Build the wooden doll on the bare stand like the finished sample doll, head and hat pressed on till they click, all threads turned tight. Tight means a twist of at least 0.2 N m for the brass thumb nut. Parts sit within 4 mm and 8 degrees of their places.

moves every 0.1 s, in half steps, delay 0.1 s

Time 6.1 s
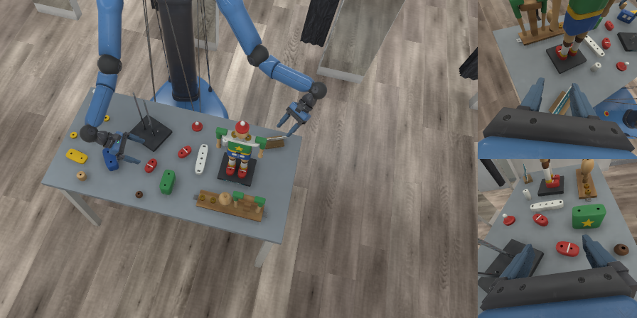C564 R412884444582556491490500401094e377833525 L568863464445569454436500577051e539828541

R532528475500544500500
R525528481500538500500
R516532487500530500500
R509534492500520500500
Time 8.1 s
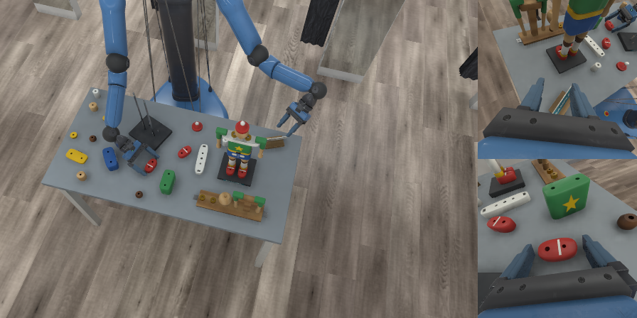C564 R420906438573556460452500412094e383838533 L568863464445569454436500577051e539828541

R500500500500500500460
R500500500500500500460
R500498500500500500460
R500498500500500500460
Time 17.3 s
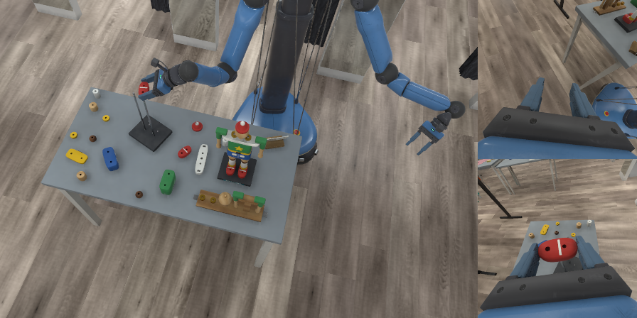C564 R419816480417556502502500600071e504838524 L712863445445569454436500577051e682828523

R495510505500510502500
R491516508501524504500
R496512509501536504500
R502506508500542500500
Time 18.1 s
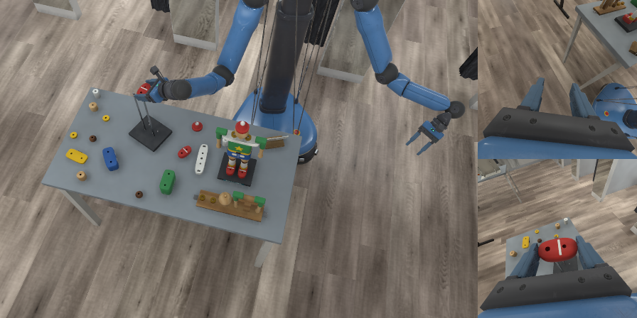C564 R419820483427555540548500588071e500833515 L711863445445570454436500577051e682828523

R503526504498520498500
R502528502
R500518502
hold
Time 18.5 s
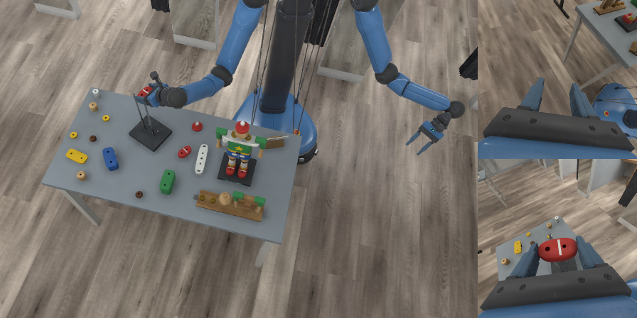C564 R419826483433556549559500581071e499831513 L711863445445569454436500577051e682828523

hold
hold
R500500498
R502500498502498500500
R504500497
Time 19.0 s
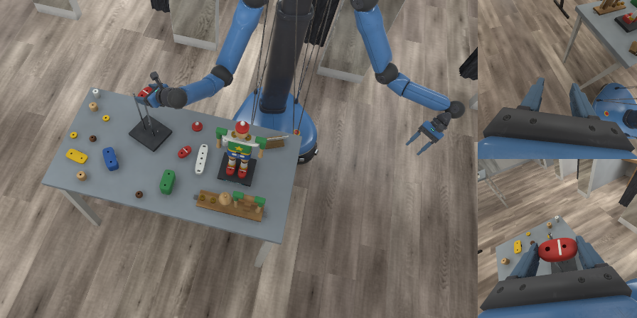C564 R419826483433556549558500581071e499831513 L711863445445569454436500577051e682828523

hold
R500502500
R498506500
R500508500
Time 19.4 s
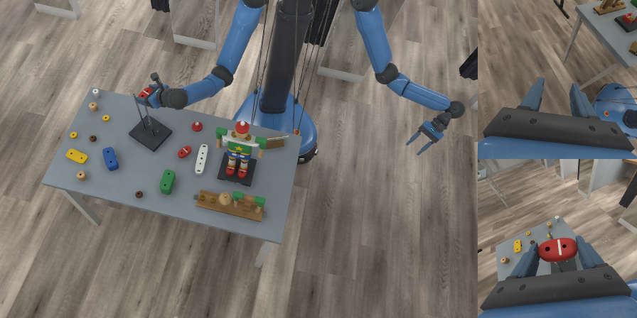C564 R420826483432556549558499581071e499831513 L711863445445569454436500577051e682828523

R500510500
R500510500
R500510502
R500508502
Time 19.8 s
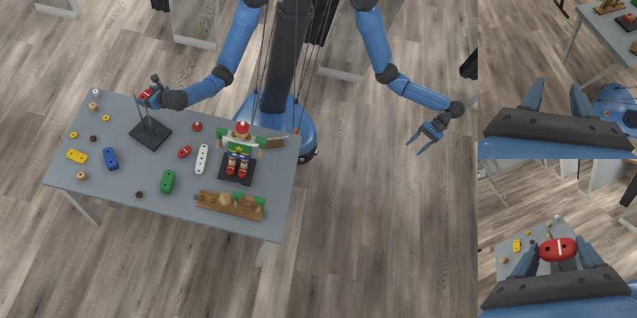C564 R420829483432556549558499581071e500832514 L711863445445569454436500577051e682828523

R500508500
R500510500
R500510500
R500506500
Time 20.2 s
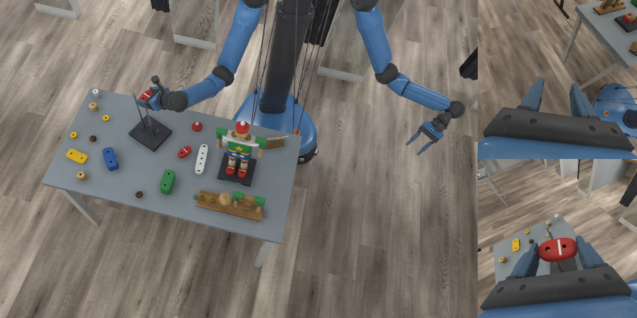C564 R420831483432556549558499581071e500832514 L711863445445569454436500577051e682828523

hold
hold
hold
R500518502
R500538500
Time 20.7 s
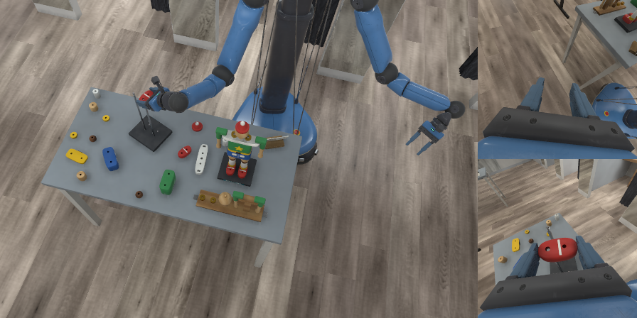C564 R420832483432556548558500581071e500832514 L711863445445569454436500577051e682828523

R500554500
R500568500
R500584502
R500594502
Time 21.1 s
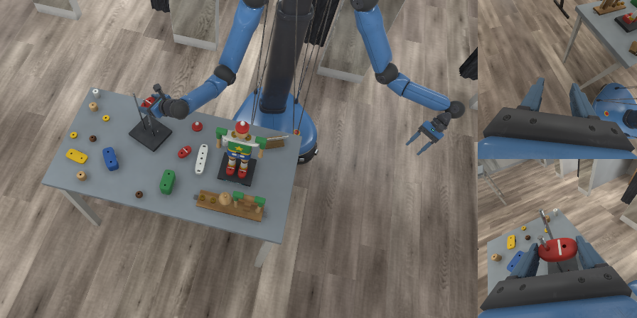C564 R420848483433555549558499581071e503835518 L711863445445569454436500577051e682828523

R500600500
R500604500
R500604500
R500602500
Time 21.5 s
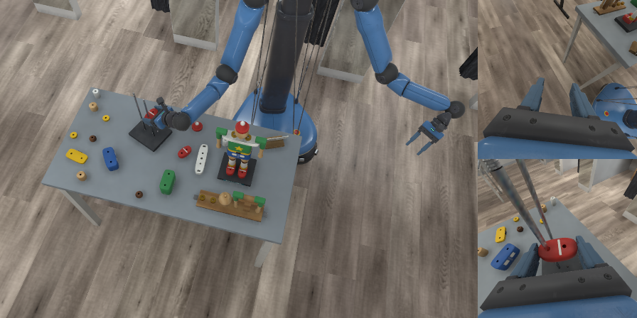C564 R420871483432555549558499581071e504837520 L711863445445569454436500577051e682828523

R500596502
R500588502
R500576500
R502562500500500498500
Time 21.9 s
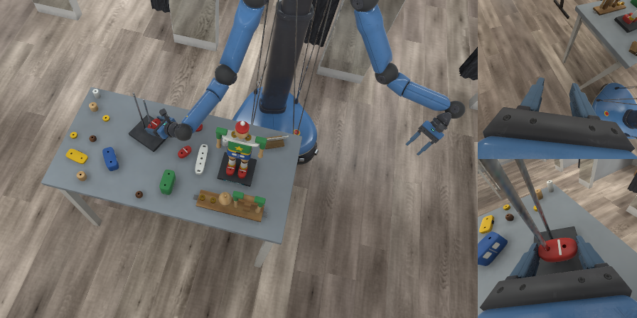C564 R420891483432555549558500581071e503835518 L711863445445569454436500577051e682828523

R500544500
R500530502
R500520502
R502516502
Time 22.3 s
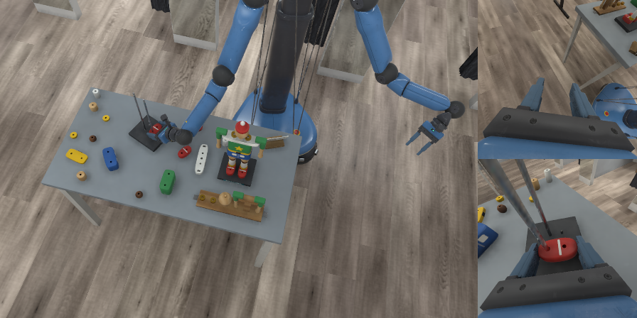C564 R420898483432556548558500582071e501833515 L711863445445569454436500577051e682828523

R502514502
R500512502
R500508502
hold
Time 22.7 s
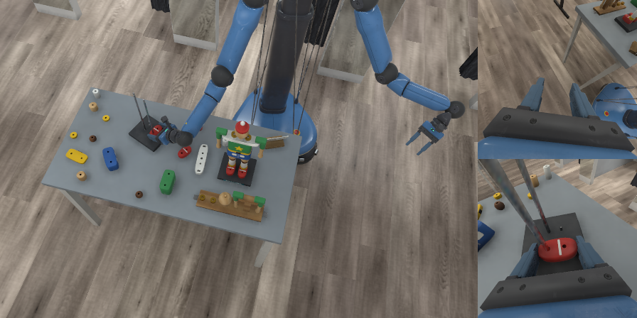C564 R420901483432556548558500582071e499831513 L711863445445570454436500577051e682828523

hold
R502498502500500500510
hold
hold
hold
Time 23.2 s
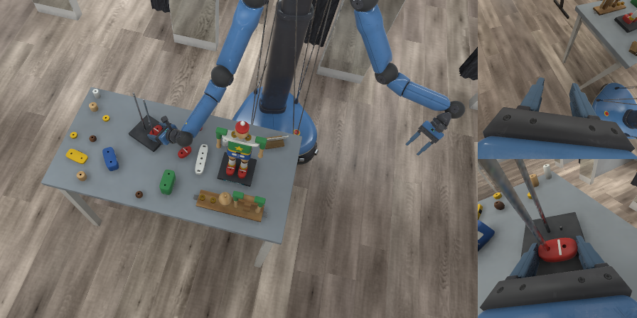C564 R420901483432556548558500582080e500831514 L711863445445570454436500577051e682828523

hold
hold
R500500498
R509494492
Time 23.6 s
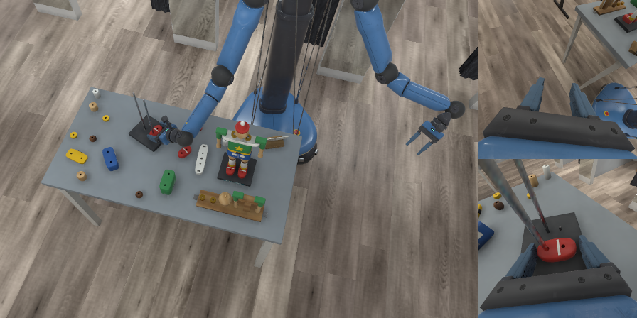C564 R420901483432556548558500581081e500831513 L711863445445569454436500577051e682828523

R520486486
R531478480
R537474472500500500479
R539476470500494498500
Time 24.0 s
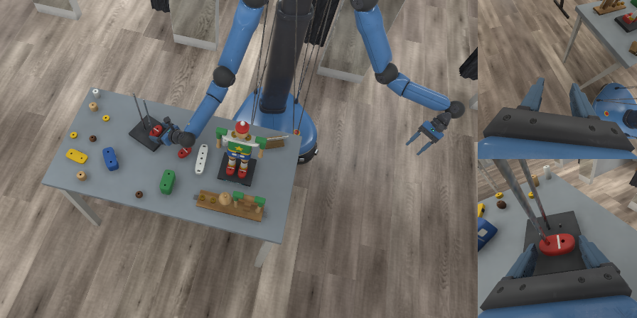C564 R425898480432556548558500582081e504833514 L711863445445569454436500577051e682828523

R535478471500486498500
R528486476497474496500
R518494478497464494500
R516500478496454493500
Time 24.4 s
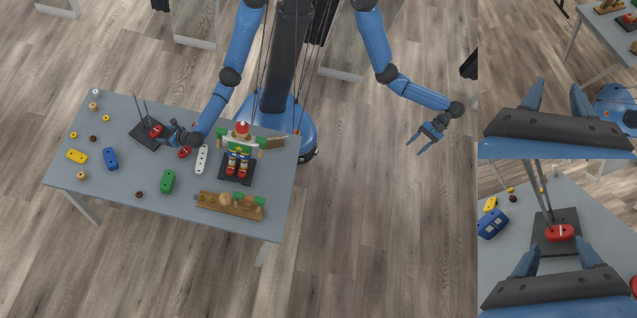C564 R432894473428558537545499589060e511839521 L711863445445570454436500577051e682828523

R518502478496446491500
R524502477498442490500
R534500475498442490500
R546498473500440490500
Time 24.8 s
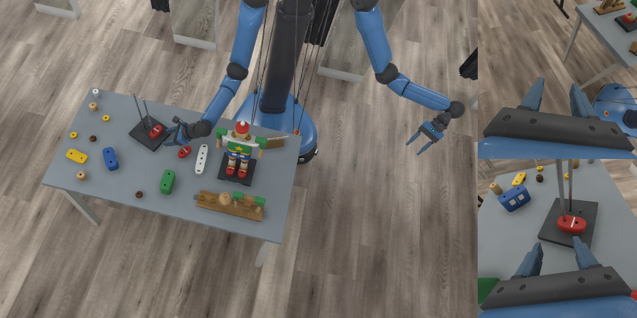C564 R437894468423564505506499600060e519846537 L711863445445569454436500577051e682828523

R555494471500440492500
R555492471501440494500
R551492472501442496500
R542494477502448498500
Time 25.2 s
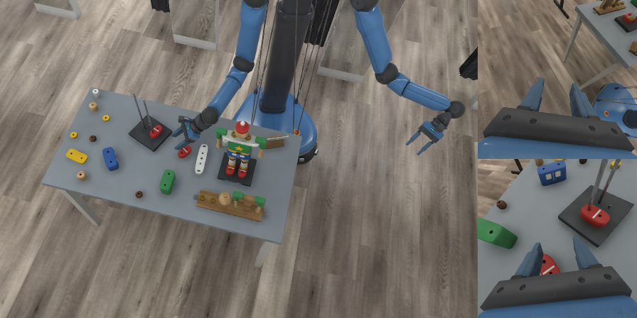C564 R449893462433569472461500592060e526848550 L711863445445569454436500577051e682828523

R535500481502456498500
R528510486500466498500
R520518490500474500500
R511524494500484500500
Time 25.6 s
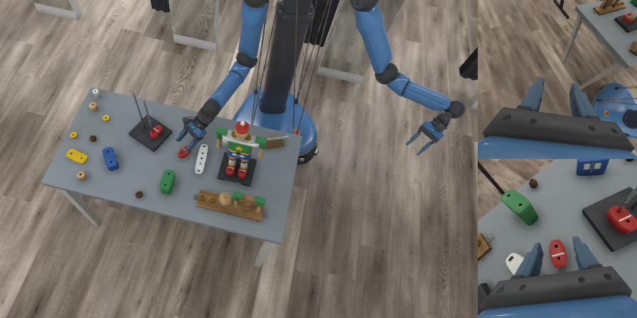C564 R456894458445570454435500576060e528849555 L711863445445569454436500577051e682828523

R504526499
R500518502
hold
hold
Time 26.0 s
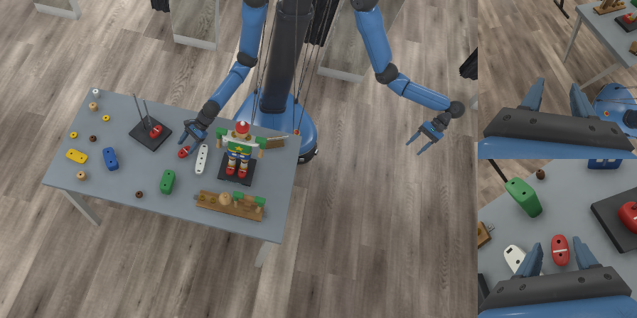C564 R457898458447570451432500573060e528849555 L711863445445569454436500577051e682828523

hold
R498514500
R496528501
R496532501
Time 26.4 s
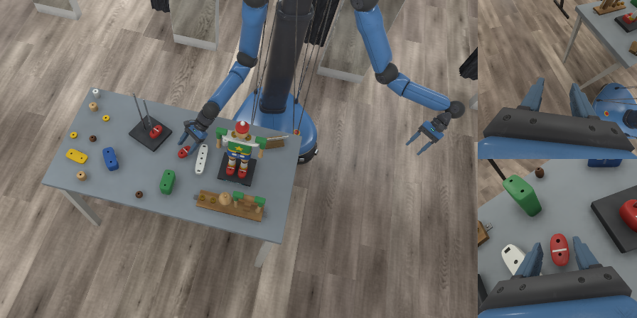C564 R457901458447570451432500573060e528849554 L711863445445569454436500577051e682828523

R498530500
R500522500
R500514500
R500506500
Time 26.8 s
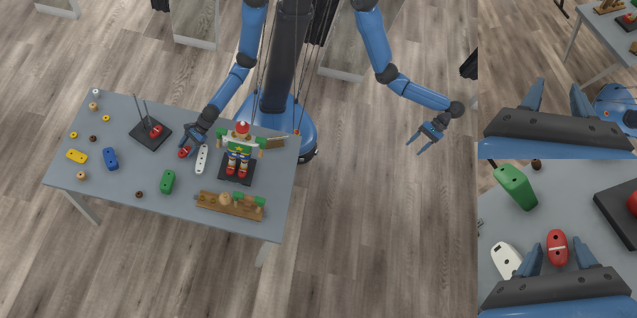C564 R456906458447570451432500573060e527849553 L711863445445569454436500577051e682828523

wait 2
R500500500500500500460
R500500500500500500460
R500500500500500500460
R500498500500500500460
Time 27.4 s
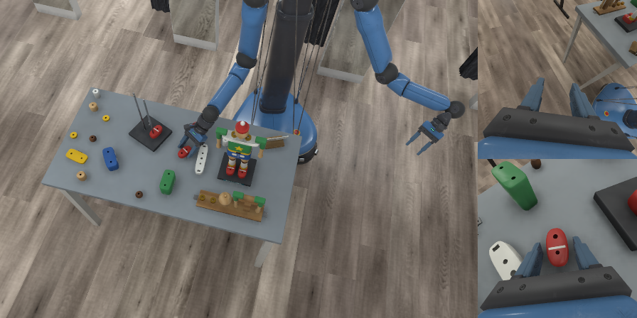C564 R456907458447570451432500573049e527849553 L711863445445569454436500577051e682828523

R500498500500500500460
hold
hold
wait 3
R500484500500502500500
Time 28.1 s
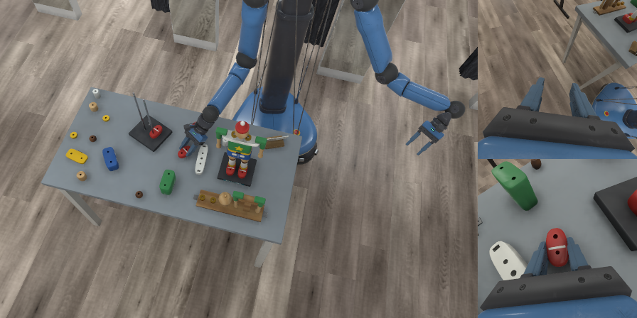C564 R456907458447570451432500573039e527849553 L711863445445569454436500577051e682828523

R498468500500504498500
R492462500503516495500
R484462499507532493500
R479462498508546488500
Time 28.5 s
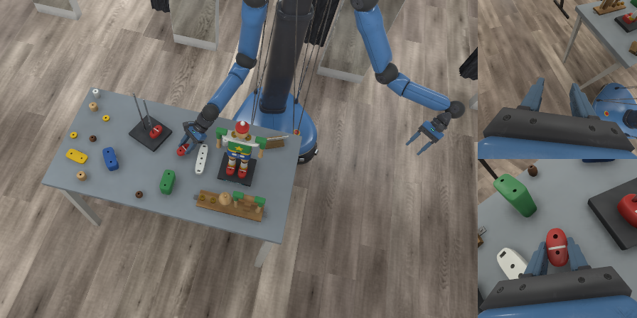C564 R455899458444572460442500581039e526848551 L711863445445569454436500577051e682828523

R476466501509554486500
R473468499509560484500
R473468499507564482500
R476468501502564481500
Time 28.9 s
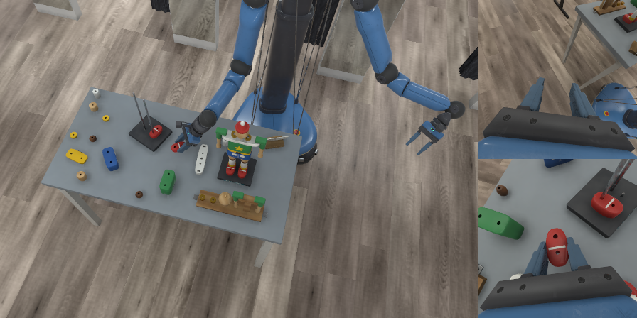C564 R449892457442581490483500599039e519845535 L711863445445569454436500577051e682828523

R478470500500564482500
R480472500498564482500
R479472498497564482500
R479474498495564483500
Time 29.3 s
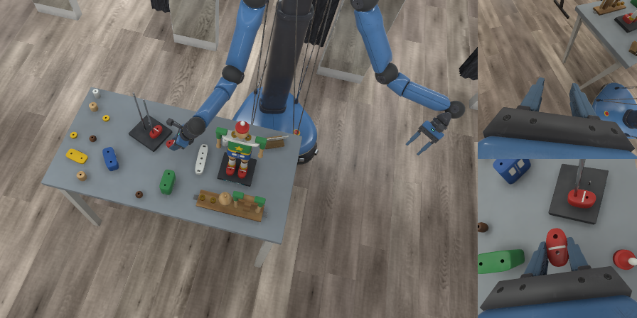C564 R444886457455588515532500595039e509837519 L711863445445569454436500577051e682828523

R481474496493564483500
R481474496491564485500
R481474496489564488500
R481474496490566490500
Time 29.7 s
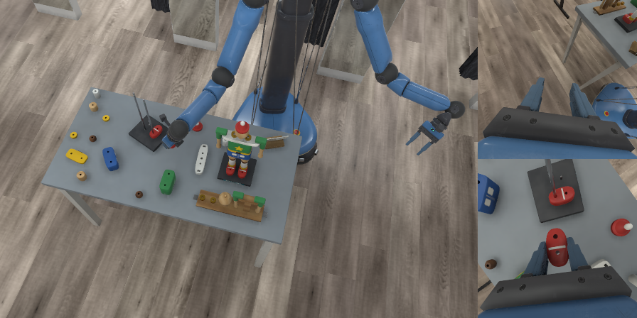C564 R440880456476594526573500569039e498827508 L711863445445569454436500577051e682828523

R479474496488566492500
R478474494487564494500
R478474494487564494500
R479474496487566496500
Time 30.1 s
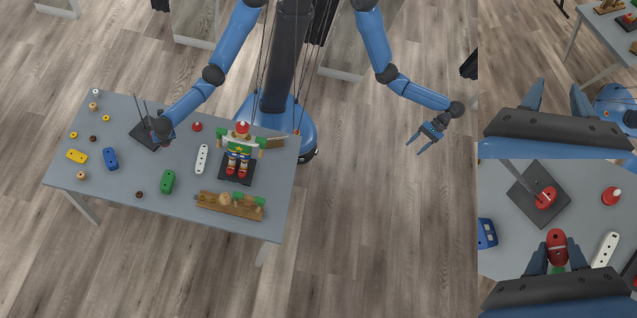C564 R435875455494597524597500525039e488818504 L711863445445569454436500577051e682828523

R479474496487566498500
R477474496490566500500
R475474495492566502500
R475474497492566502500
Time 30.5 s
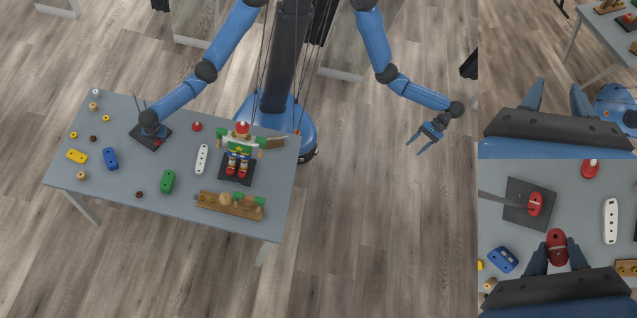C564 R431870454504598518598500481039e483814503 L711863445445569454436500577051e682828523

R475474499493566504500
R475472499494566503500
R473472499496566503500
R474470501498566502500
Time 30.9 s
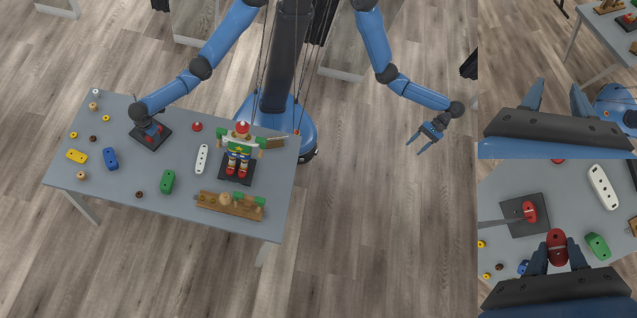C564 R425863454509599509572500431039e476808504 L711863445445569454436500577051e682828523

R474470503500566500500
R474470503502566498500
R474468503502568498500
R473466505501568496500
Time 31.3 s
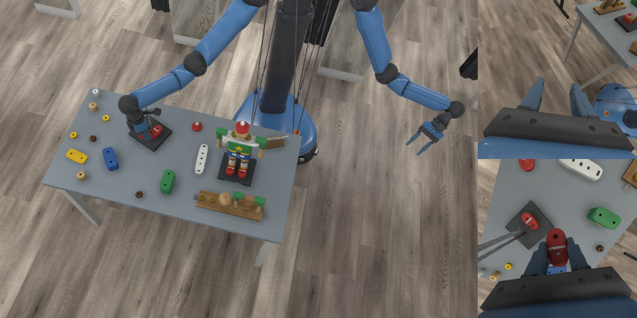C564 R419857454513599504529500404039e471802505 L711863445445569454436500577051e682828523

R475466507500566492500
R475464507500566490500
R477464507500564488500
R477462509497564484500
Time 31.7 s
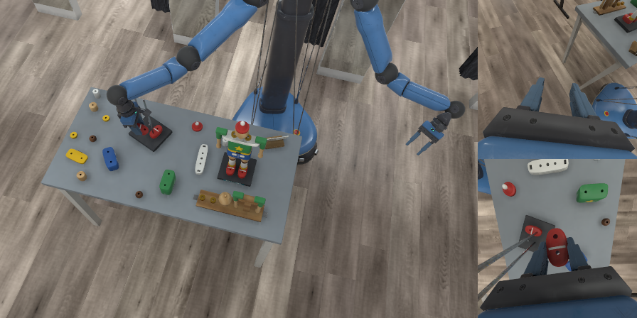C564 R413849455521598496479500402039e464795507 L711863445445569454436500577051e682828523

R477462509495564483500
R477460509491564483500
R478460511489564484500
R478460512487564484500
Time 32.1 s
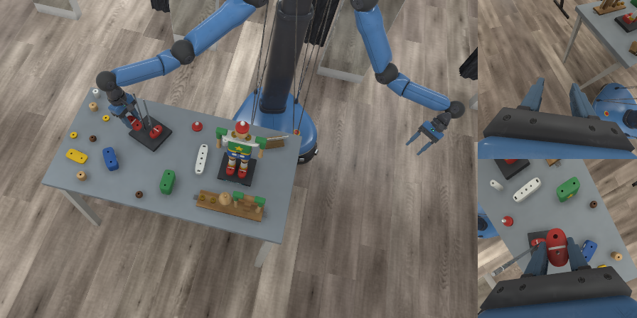C564 R409842457527594480441500420039e460794511 L711863445445569454436500577051e682828523

R478460512483562485500
R480462514481562485500
R481460518479562488500
R482460522478562490500
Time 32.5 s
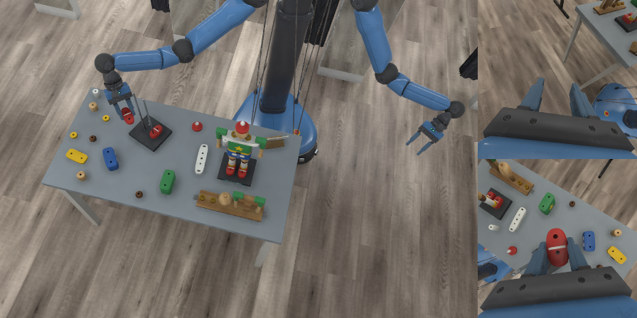C564 R404832461519586453408500462039e460805522 L711863445445570454436500577051e682828523

R483460526476562492500
R488462533477562496500
R494466542478562500500
R505470554480564502500
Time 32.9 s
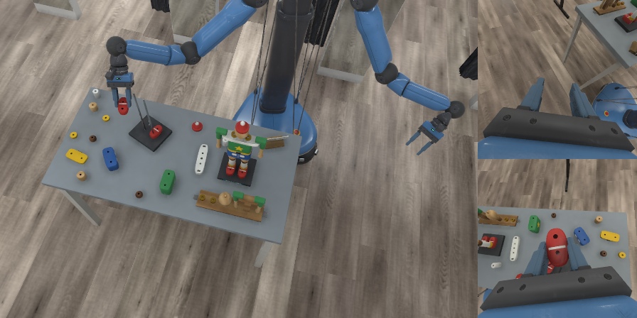C564 R401823468494576435400500509039e468819532 L711863445445570454436500577051e682828523

R515476566484562503500
R525486575488556502500
R531496573494548501500
R530508561498534500500
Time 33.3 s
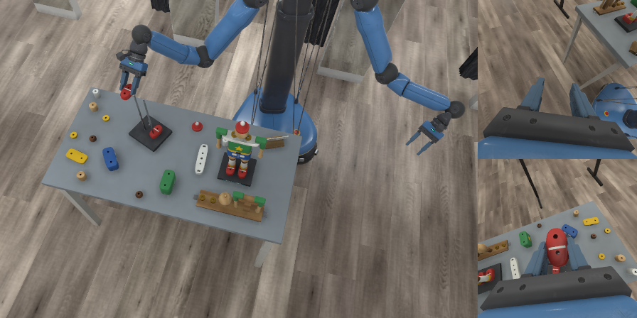C564 R406820483465569437413501549039e482833540 L711863445445569454436500577051e682828523

R523518544502522500500
R511528524502512500500
R504530507
R500520500
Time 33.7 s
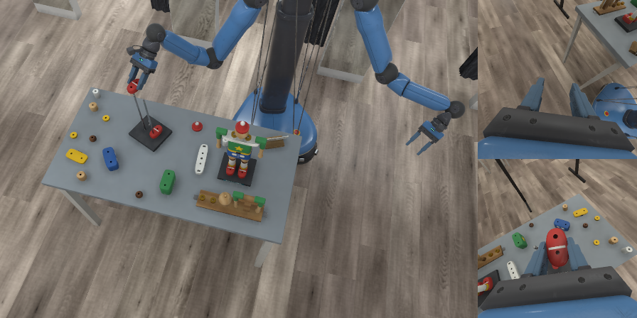C564 R409825490458570441419501559039e490838544 L711863445445569454436500577051e682828523

hold
hold
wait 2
R502500500502500502500
R502502500
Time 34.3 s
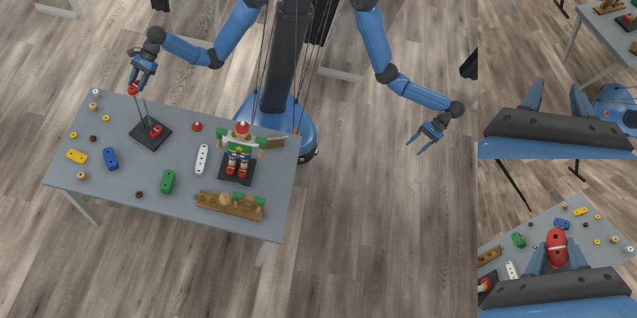C564 R409826490458570442419500558039e490838543 L711863445445569454436500577051e682828523

R500506500
R500508500
R500510502
R500510502
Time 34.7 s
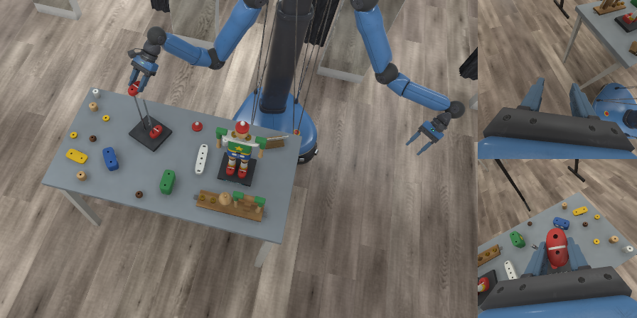C564 R409827489458570442419499558039e491839544 L711863445445569454436500577051e682828523

R500510500
R500508500
R500508500
R500508500
